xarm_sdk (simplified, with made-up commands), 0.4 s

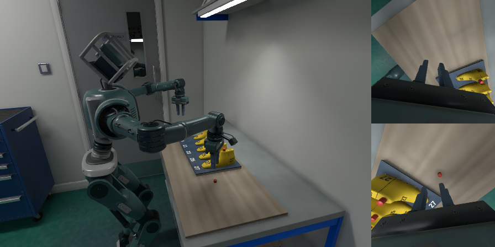R 430 -406 89, 1 1 -100, -72 -70 -1, 31. L 461 183 145, 0 0 -100, 70 -71 0, 26. Base. Camera 69 -1115 579, 29 89 -35, 95 -32 -4
right.set_servo_cartesian([429.8, -406.1, 89.3, -179.3, 0.1, -45.8])
right.set_gripper_position(237)
left.set_servo_cartesian([461.0, 183.1, 145.5, -179.9, -0.1, 44.6])
left.set_gripper_position(200)
base.move(0.0, 0.0, 0.0)

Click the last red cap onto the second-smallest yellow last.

right.set_servo_cartesian([420.6, -431.2, 55.0, -180.0, -0.1, -46.9])
left.set_servo_cartesian([461.2, 183.2, 145.5, -179.9, -0.1, 44.6])
base.move(0.0, -0.1, 0.0)
